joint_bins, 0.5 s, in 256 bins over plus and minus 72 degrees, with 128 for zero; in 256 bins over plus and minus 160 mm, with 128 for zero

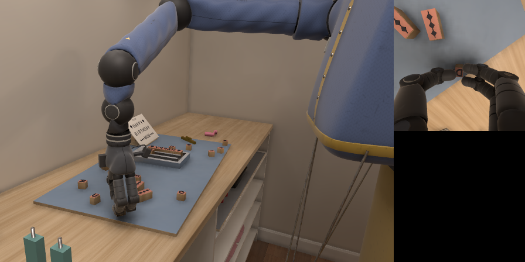R joints 92 -3 -113 91 -66 2 51, 656 221 34, 0 1 -100, -68 73 1, 11, tips 0 -18 159, 15 15 160, -15 15 160. Torso joints 798. Base. Camera 328 868 455, 19 -94 -28, -98 -21 5

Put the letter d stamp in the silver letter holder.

132 131 131 132 125 130 129 0 128 130 128 128 127 128 128 127 128 128 128 128 128
